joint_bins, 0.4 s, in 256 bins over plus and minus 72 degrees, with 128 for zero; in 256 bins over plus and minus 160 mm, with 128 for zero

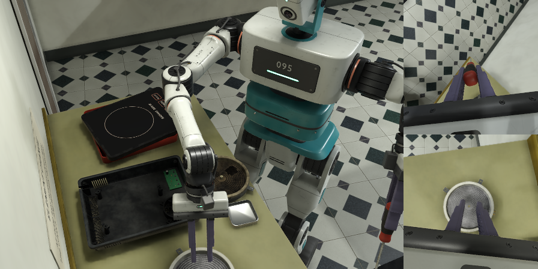R joints 88 1 -89 50 -97 67 13, 654 49 138, 32 24 -92, 60 -80 0, 29. L joints 122 88 -97 129 -97 93 146, 410 403 272, 45 14 -88, 85 25 47, 27. Torso joints 363. Base. Camera 1101 338 1035, -62 -40 -68, -55 84 0

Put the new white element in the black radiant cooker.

124 125 127 123 127 124 126 57 128 128 128 128 128 128 128 0 128 128 128 128
